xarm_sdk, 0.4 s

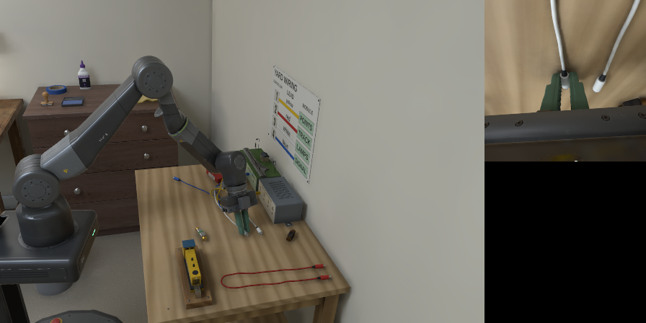R 655 42 15, 19 -36 -92, 88 47 0, 11. Base. Camera 533 -1015 815, 9 88 -46, 100 -8 4
arm.set_servo_cartesian([655.4, 41.9, 15.0, -179.9, 23.8, 118.2])
arm.set_gripper_position(83)
base.move(0.0, 0.0, 0.0)

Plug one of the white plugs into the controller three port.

arm.set_servo_cartesian([660.5, 56.2, 54.5, -179.8, 23.7, 130.4])
arm.set_gripper_position(3)
